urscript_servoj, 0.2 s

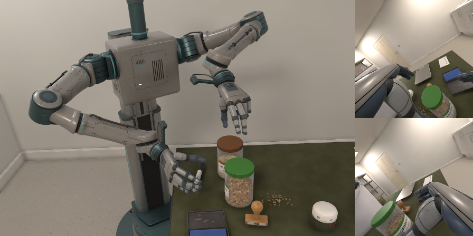R joints 88 49 59 118 -40 65 -2, 585 -42 866, 56 79 -26, 82 -58 1, 93, tips 15 -10 122, 21 104 119, 4 105 123, -12 106 119, -28 102 98. L joints 121 46 66 115 38 64 -121, 596 71 991, 30 -7 -95, -94 15 -30, 93, tips 15 10 122, 24 -103 119, 6 -106 123, -8 -31 78, -18 -32 70. Torso joints 733. Camera 1260 -397 1460, -81 35 -47, 44 90 -8
servoj([1.5370, 0.8578, 1.0349, 2.0553, -0.6939, 1.1264, -0.0330]) # right
rq_move(0) # right
set_thumb([0.015, -0.010, 0.122]) # right
set_index([0.021, 0.104, 0.119]) # right
set_middle([0.004, 0.105, 0.123]) # right
set_ring([-0.012, 0.106, 0.119]) # right
set_little([-0.028, 0.102, 0.098]) # right
servoj([2.1032, 0.8102, 1.1531, 2.0078, 0.6690, 1.1086, -2.1170]) # left
rq_move(0) # left
set_thumb([0.015, 0.010, 0.122]) # left
set_index([0.024, -0.103, 0.119]) # left
set_middle([0.006, -0.106, 0.123]) # left
set_ring([-0.008, -0.031, 0.078]) # left
set_little([-0.018, -0.032, 0.070]) # left
set_torso([0.733])

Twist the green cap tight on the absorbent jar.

halt
